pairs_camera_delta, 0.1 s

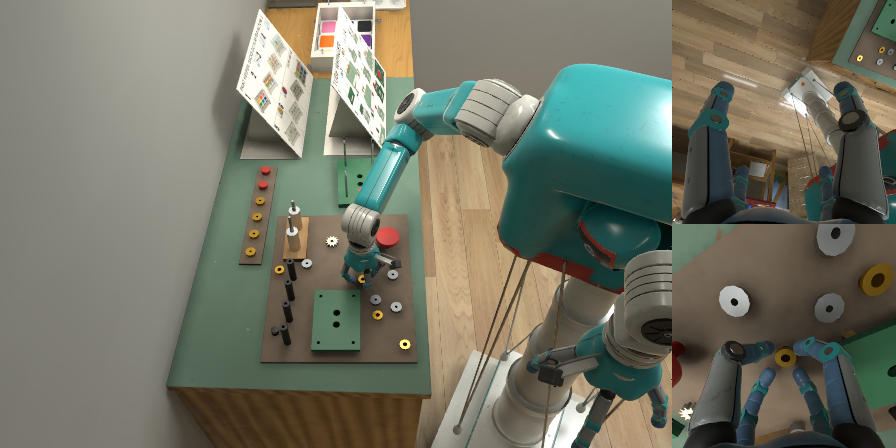R 66 130 1358, 6 63 78, -96 25 -13, 33, tips 0 -23 123, 23 0 123, 0 23 123, -23 0 123. L 313 204 662, 6 63 77, -87 -34 35, 126, tips 0 73 123, 73 0 123, 0 -73 123, -73 0 123. Base. Camera 1165, -6 -63 -77

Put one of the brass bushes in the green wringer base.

R: position x=+0 y=+2 z=+1 rotation rx=-0.1 ry=+0.0 rz=+0.0 grip=+1 thumb thumb_x=+0 thumb_y=-1 thumb_z=+0 index index_x=+1 index_y=+0 index_z=+0 middle middle_x=+0 middle_y=+0 middle_z=+0 ring ring_x=+0 ring_y=+0 ring_z=+0 | L: position x=+0 y=+0 z=+0 | base forward=+0 left=+0 turn_left=+0.0
